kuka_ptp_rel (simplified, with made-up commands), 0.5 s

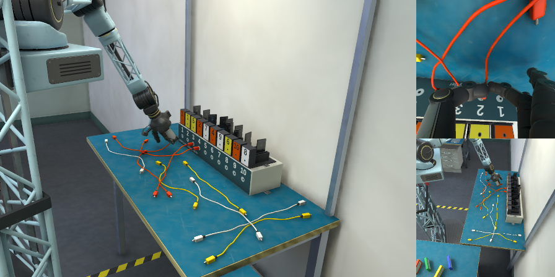R joints -44 84 -26 90 -2 -10 -28, 771 209 853, 48 -13 -86, 26 96 0, 0, tips 0 -5 150, 30 96 176, 0 12 163, -30 95 176. Torso joints 842. Camera -369 -868 1493, 74 56 -37, 61 -79 4

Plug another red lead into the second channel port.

PTP_REL {A1 -0.04, A2 0.14, A3 -0.20, A4 -0.23, A5 -1.00, A6 0.13, A7 1.11}
SET_torso({t1 -1.0})
